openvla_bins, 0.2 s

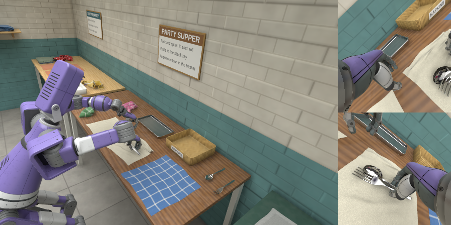R -251 250 1466, -7 88 46, 79 -23 57, 17, tips 15 31 124, 21 63 126, 4 63 125, -13 63 122. L -292 112 1605, -8 88 47, -92 12 -38, 42, tips 15 -18 125, 24 -75 125, 6 -75 125, -10 -40 66. Base. Camera 937, 7 -88 -46

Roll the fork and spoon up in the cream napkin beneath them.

130 127 129 130 126 128 44 128 128 128 128 128 128 128 128 128 128 128 128 128 128 128 128 128 128 113 128 128 128 128 128 128 128 128 128 128 128 128 128 128 128
